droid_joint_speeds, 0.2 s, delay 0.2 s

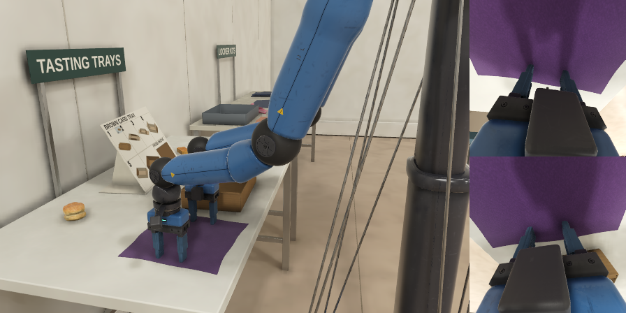R joints -14 14 62 0 -77 -74, 495 -114 13, 0 0 -100, 100 -3 0, 56. L joints -15 16 60 0 -76 -77, 500 104 13, 0 1 -100, -100 3 0, 56. Torso joints 843. Base. Camera 76 893 531, 28 -92 -28, -96 -29 -2

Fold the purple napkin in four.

[0.00, 0.00, 0.00, 0.00, 0.00, 0.00, 0.51, 0.00, 0.00, 0.00, 0.00, 0.00, 0.00, 0.51, 0.000, 0.000, 0.000, 0.00]
